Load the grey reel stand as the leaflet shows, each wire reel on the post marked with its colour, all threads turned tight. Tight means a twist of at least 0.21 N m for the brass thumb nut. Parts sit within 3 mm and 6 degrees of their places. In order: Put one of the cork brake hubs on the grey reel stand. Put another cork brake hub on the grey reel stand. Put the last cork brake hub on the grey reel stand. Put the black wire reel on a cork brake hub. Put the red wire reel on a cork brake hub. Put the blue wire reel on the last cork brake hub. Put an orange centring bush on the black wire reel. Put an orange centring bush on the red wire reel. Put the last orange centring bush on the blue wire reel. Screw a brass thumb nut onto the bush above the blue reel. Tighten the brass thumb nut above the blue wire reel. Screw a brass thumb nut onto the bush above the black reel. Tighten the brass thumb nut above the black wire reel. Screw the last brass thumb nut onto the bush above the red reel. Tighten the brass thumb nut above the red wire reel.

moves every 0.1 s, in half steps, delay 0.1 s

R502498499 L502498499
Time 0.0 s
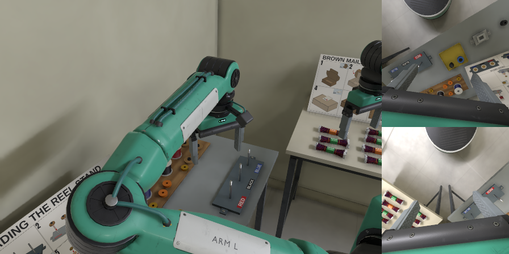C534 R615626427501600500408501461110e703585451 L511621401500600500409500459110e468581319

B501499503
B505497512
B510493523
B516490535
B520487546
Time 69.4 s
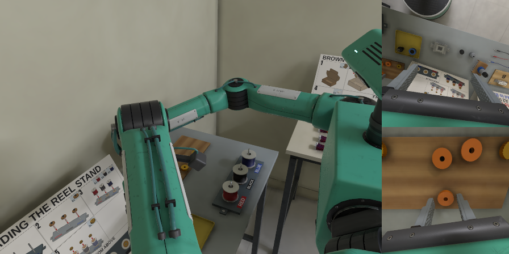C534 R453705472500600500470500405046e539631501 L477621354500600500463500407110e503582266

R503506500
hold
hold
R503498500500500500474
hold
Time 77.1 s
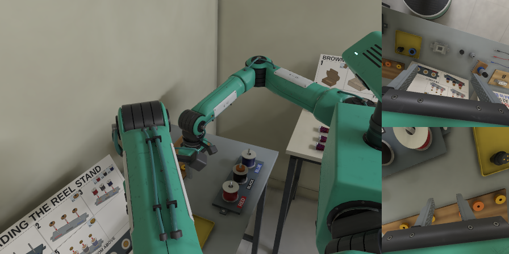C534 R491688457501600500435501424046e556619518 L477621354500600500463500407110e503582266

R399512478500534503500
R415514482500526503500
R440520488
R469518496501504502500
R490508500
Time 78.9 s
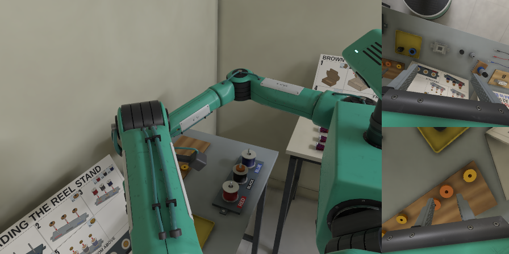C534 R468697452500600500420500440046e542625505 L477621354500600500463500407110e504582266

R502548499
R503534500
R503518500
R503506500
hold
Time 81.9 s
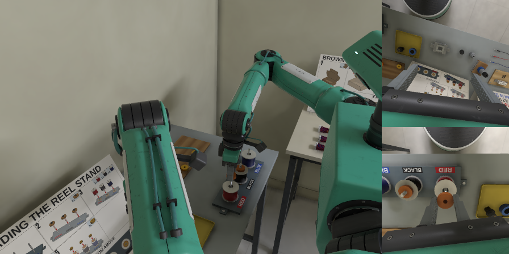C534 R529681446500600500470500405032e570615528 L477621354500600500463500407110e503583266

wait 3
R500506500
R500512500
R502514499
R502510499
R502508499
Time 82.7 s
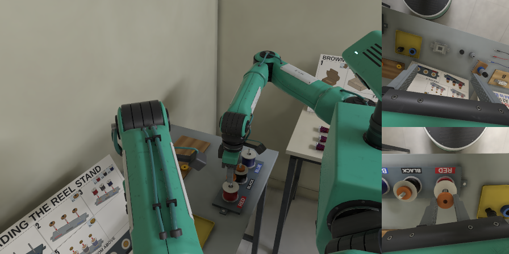C534 R529684446500600500470500405032e570616528 L477621354500600500463500407110e504583266

R503508500
hold
hold
hold
R502512499
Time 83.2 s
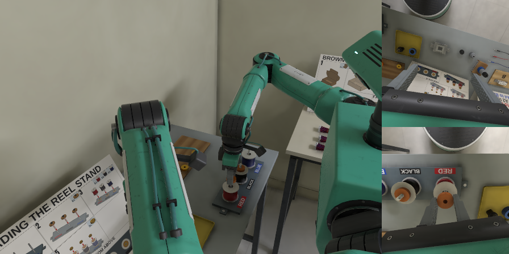C534 R529685446500600500470500405032e570617528 L477621354500600500463500407110e503583266

R502522499
R503526500
R503522500
R503516500
R503510500
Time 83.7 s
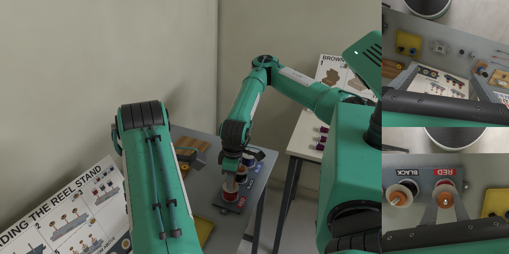C534 R529691445500600500470500405032e569620527 L477621354500600500463500407110e503583266

R501508502
R501506502
hold
hold
hold
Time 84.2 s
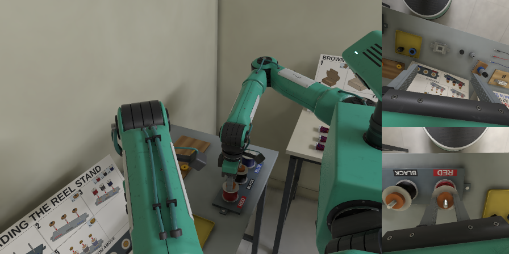C534 R529692446500600500470500405032e569621528 L477621354500600500463500407110e503583266

R503498500500500500516
hold
hold
R502500499
R502488499
R500470500
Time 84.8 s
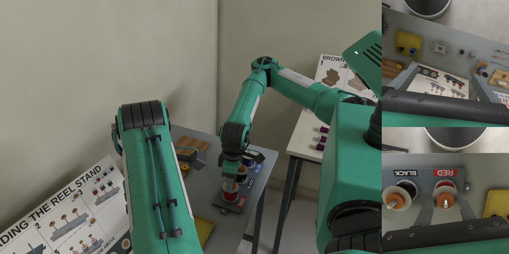C534 R529692446500600500470500405048e569621528 L477621354500600500463500407110e504583266

R476462508e496474495
R442470520e488478491
R413486528500500500497e481488489
R401500532e474504483
R395506534e467510480
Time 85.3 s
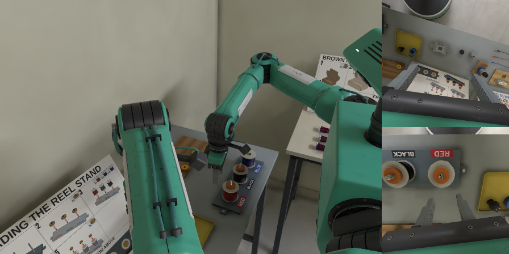C534 R513686451500600499470500405045e565617525 L477621354500600500463500407110e503583266

R395506534e464508477
R397508534
R399512533
R396508533
R402512531
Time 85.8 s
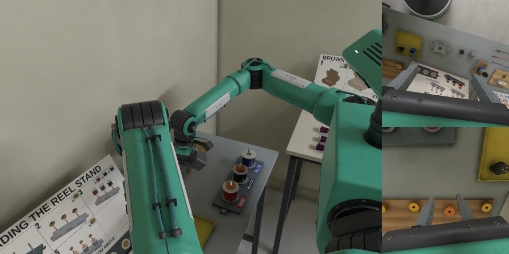C534 R484689460501600499470500404045e555620518 L477621354500600500463500407110e503582266

R420516527
R444520519
R470518511
hold
R500500503
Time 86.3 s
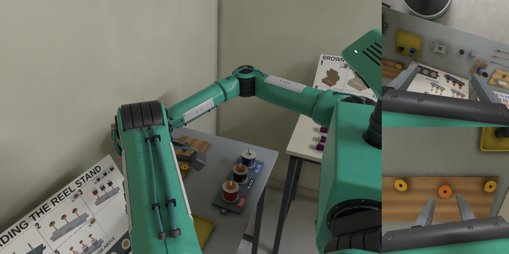C534 R471693464500600500470500405045e549623512 L477621354500600500463500407110e504582266

hold
hold
R503510500
R503524500
R503542500
R501552502
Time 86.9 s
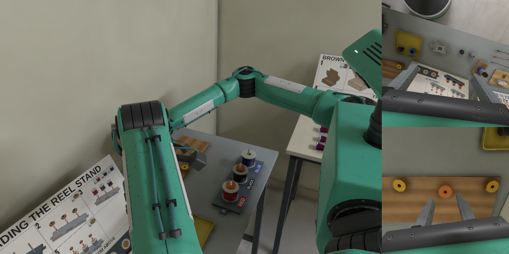C534 R471697464500600500470500405045e549626512 L477621354500600500463500407110e504582266

R502546503
R503532500
R503516500
R503508500
hold
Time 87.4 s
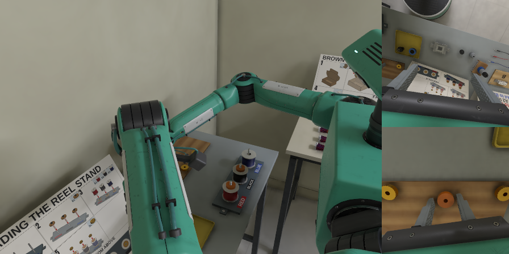C534 R471706464500600500470500405045e548630511 L477621354500600500463500407110e504582266

hold
R503498500500500500475
hold
hold
hold
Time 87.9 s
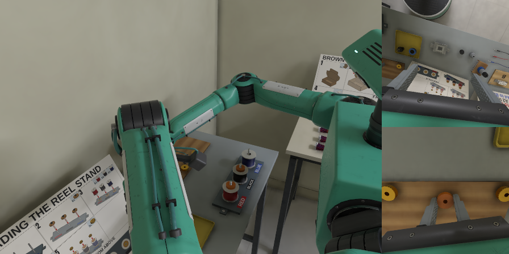C534 R471706464500600500470500405032e548630511 L477621354500600500463500407110e504582266

R502496499
R502480499
R504458502e502474503
R518432506
R534418511
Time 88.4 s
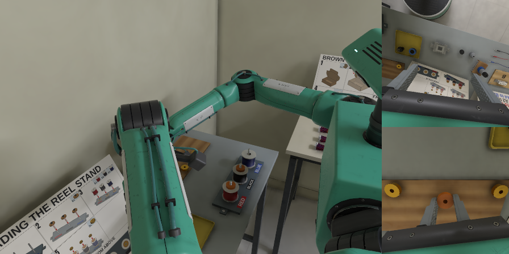C534 R472698465500600500470500405032e549625513 L477621354500600500463500407110e503582266

R563432519
R586452529
R600472534
R604480533
R604484533
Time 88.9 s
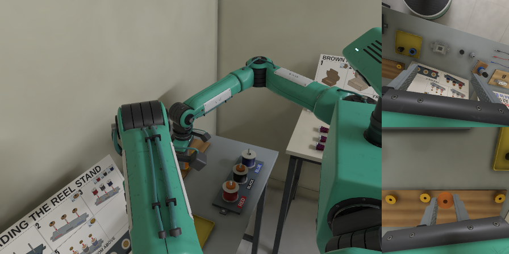C534 R494687471499600500470500405032e567619527 L477621354500600500463500407110e503582266

R604484533e586490545
R604486533e590488541
R606484532
R607484533
R605484534
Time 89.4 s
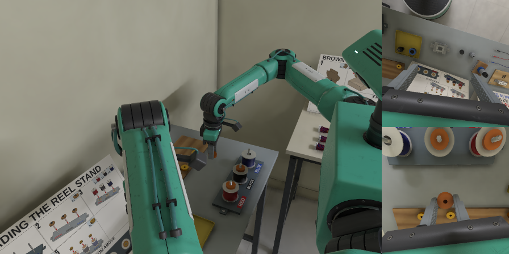C534 R521683479499600500470499405032e593617537 L477621354500600500463500407110e503582266

R605486534
R604486533502500499500
R599488529
R589492527
R570502521
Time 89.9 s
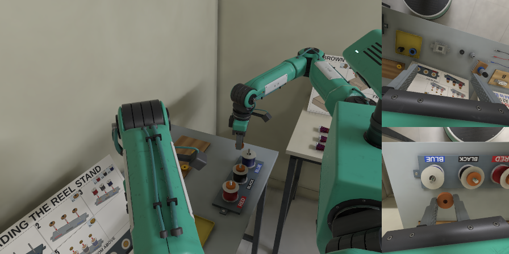C534 R547680487499600500470500404032e622619541 L477621354500600500463500407110e503582266

R545510516
R522510506
hold
R502500499
hold
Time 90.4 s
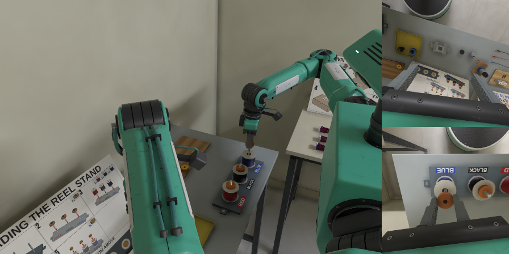C534 R552681489500600500470500404032e629621541 L477621354500600500463500407110e503582266

hold
hold
hold
R500498497
hold
hold
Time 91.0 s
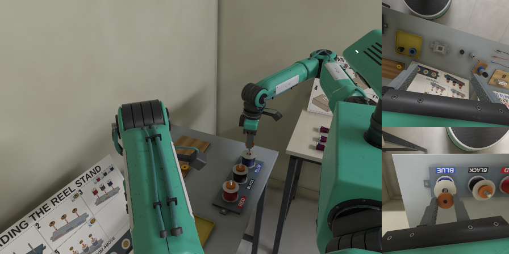C534 R552681489500600500470500405032e629621541 L477621354500600500463500407110e503582266

hold
R502504499
R502510499
R502512499e498496501
R502510499
R502508499
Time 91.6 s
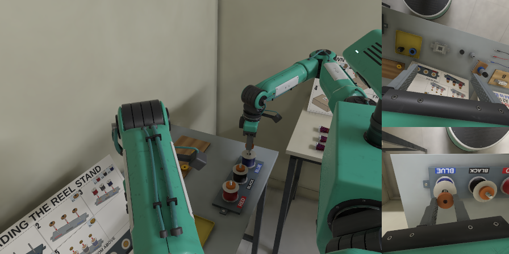C534 R552684489500600500470500405032e629621541 L477621354500600500463500407110e503582266

R502508499
hold
hold
hold
R502510499
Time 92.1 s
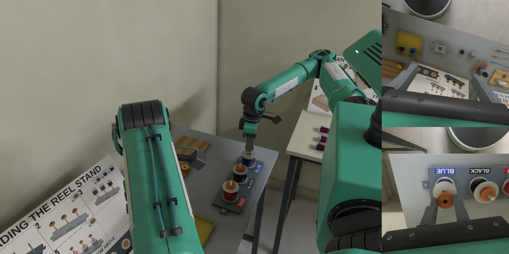C534 R552685489500600500470500405032e628621541 L477621354500600500463500407110e503582266

R503522500
R503526500
R502522499
R502516499
R502514499
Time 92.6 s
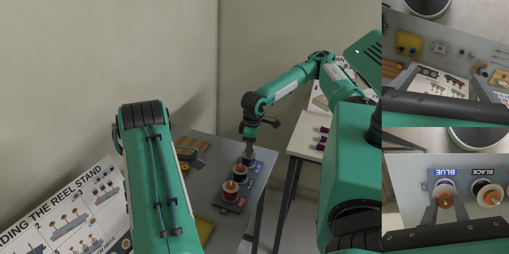C534 R552691489500600500470500404031e628622541 L477621354500600500463500407110e503582266

R502508499
R502504499
R502502499
hold
hold
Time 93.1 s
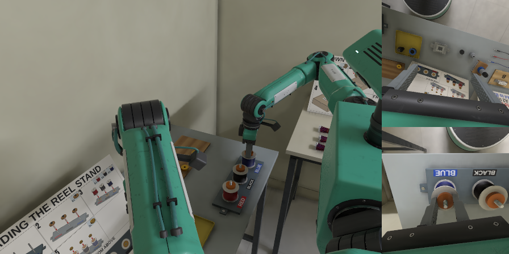C534 R552692489500600500470500405031e628623541 L477621354500600500463500407110e503582266

hold
R502498499500500500517
hold
hold
hold
R500488500
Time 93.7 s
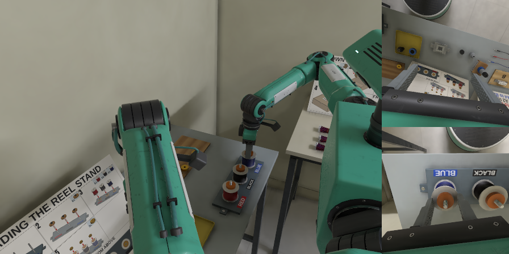C534 R552692489500600500470500405048e628623541 L477621354500600500463500407110e503582266

R500472500
R481464508
R448470521
R418484531500500500495e433488502
R406498535e423488499
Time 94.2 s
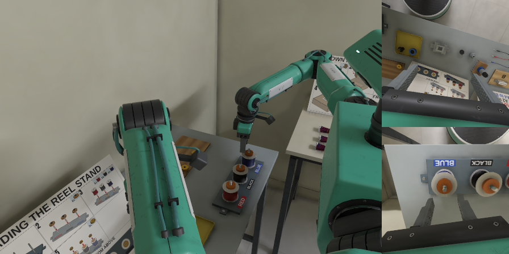C534 R542686493500600500470500405043e621621541 L477621354500600500463500407110e503582266

R401506536e422492498
R404508537e421496493
R404508537
R403508538
R404510537
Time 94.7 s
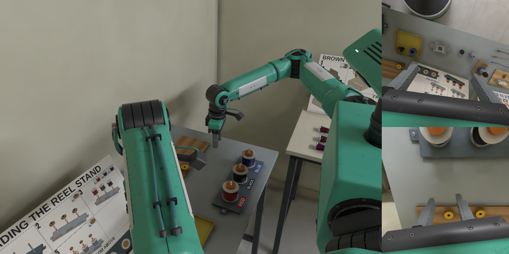C534 R516688503501600500470500405043e600620539 L477621354500600500463500407110e503582266

R409512536
R425516531
R449520519e456504486
R475518510
hold
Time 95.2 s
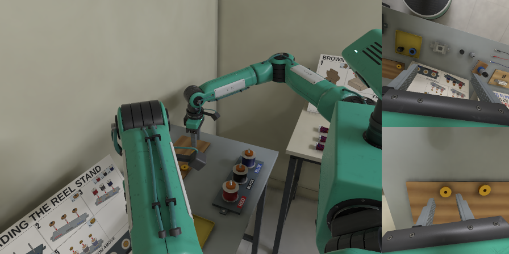C534 R499693510500600500470500405043e586621536 L477621354500600500463500407110e503582266

R501502502
hold
hold
R502512499
R502526499
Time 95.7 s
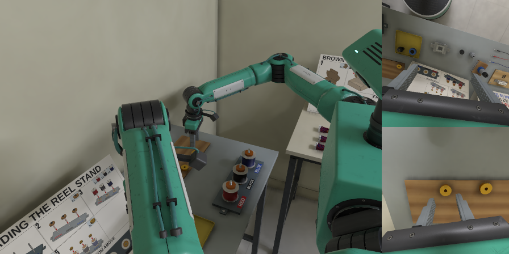C534 R499694510500600500470500405043e586622536 L477621354500600500463500407110e503582266

R502546499
R502558499
R503552500
R502536499
R502518499
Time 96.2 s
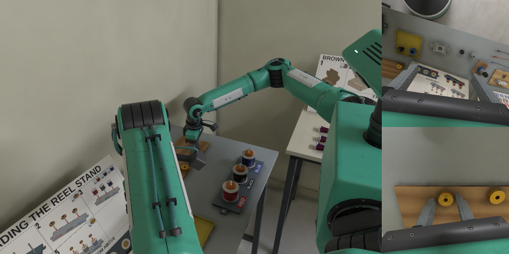C534 R499707510500600500470500405043e585627535 L477621354500600500463500407110e503582266

R502508499
R502500499
hold
R502498499500500500474
hold
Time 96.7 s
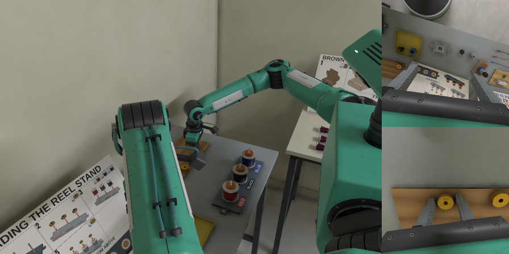C534 R499708510500600500470500405042e584628535 L477621354500600500463500407110e503582266

hold
hold
R502494499
R502480499
R504462499
R513436495
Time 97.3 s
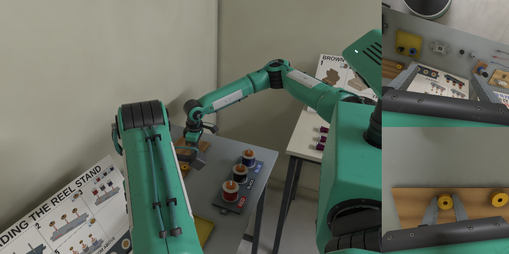C534 R499705510500600500470500405029e585626535 L477621354500600500463500407110e503582266

R527420489e527466509
R551424481e544468514
R575444472e555476515
R588462467
R596472463
